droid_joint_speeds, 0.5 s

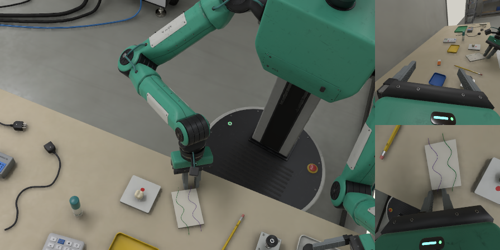R joints 36 35 -48 120 -132 93 17, 512 -125 815, 23 22 -95, 68 -73 0, 23. L joints 28 5 24 114 63 -98 119, 615 269 1017, 61 -74 -29, -79 -51 -35, 110. Torso joints 591. Camera 1053 58 2040, -49 -20 -85, -51 86 9

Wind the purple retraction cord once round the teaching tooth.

[0.00, 0.00, 0.00, 0.00, 0.00, 0.00, 0.00, 1.00, 0.00, 0.00, 0.00, 0.00, 0.00, 0.00, 0.00, 0.00, 0.000]
